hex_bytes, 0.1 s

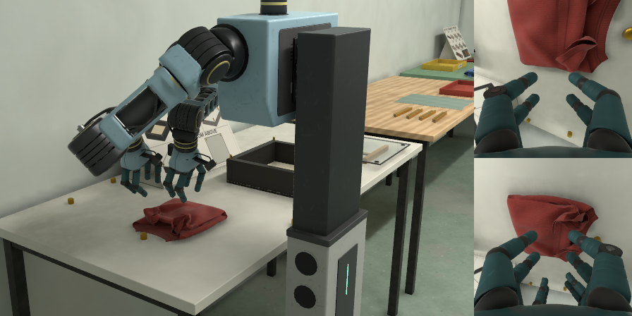R -137 528 1426, -6 96 28, -55 20 -81, 42, tips 18 -29 131, 19 29 131, -19 28 131, -19 -28 131. L -251 536 1494, 16 92 36, -52 39 -76, 42, tips 19 29 131, 19 -29 131, -19 -29 131, -19 29 131. Base. Camera 1446, 0 30 96, 100 0 0

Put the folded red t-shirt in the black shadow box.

80D78E80C7C27FF808A1680080080080080080080080080080080080080C7A87F67687F98029E8800800800800800800800800800800800800800800800
